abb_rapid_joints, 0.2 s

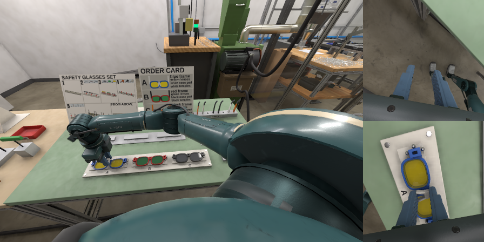R joints 69 4 -77 65 -113 89 3, 516 19 44, 1 2 -100, 82 -57 -1, 21. L joints 94 62 -100 100 -89 83 -147, 461 324 131, 0 0 -100, -9 -100 0, 32. Torso joints 471. Base. Head -40 42. Camera 94 -53 526, 57 -47 -67, -64 -77 0
T_ROB_R: MoveAbsJ [68.7,4.0,-77.3,64.7,-113.4,89.1,2.6], vmax, fine, tool0;
T_ROB_R: g_MoveTo 20.8;
T_ROB_L: MoveAbsJ [93.9,61.9,-99.9,100.2,-89.3,83.0,-147.0], vmax, fine, tool0;
T_ROB_L: g_MoveTo 32.4;
Set_torso [471.0];
Set_base [0.0,0.0,0.0];
Set_head [-39.6,42.0];

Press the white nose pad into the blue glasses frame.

T_ROB_R: MoveAbsJ [68.4,3.8,-77.6,64.1,-113.6,88.5,2.3], vmax, fine, tool0;
T_ROB_R: g_MoveTo 11.0;
T_ROB_L: MoveAbsJ [93.9,61.8,-99.9,100.1,-89.2,83.0,-147.0], vmax, fine, tool0;
